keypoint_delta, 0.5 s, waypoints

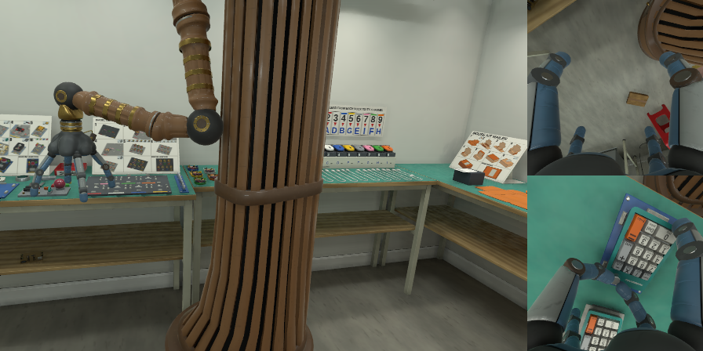R 105 458 1933, 0 100 0, -100 0 7, 11, tips 0 -15 163, 126 0 171, 0 15 163, -127 0 172. L -572 361 1106, 0 100 0, 79 0 62, 195, tips 0 110 179, 110 0 179, 0 -110 179, -110 0 179. Base. Camera 1276, 2 25 97, 100 -7 0

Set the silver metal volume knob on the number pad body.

R500501500496499500505499500t500499500i500500500r500500500 L500500500 B500500500
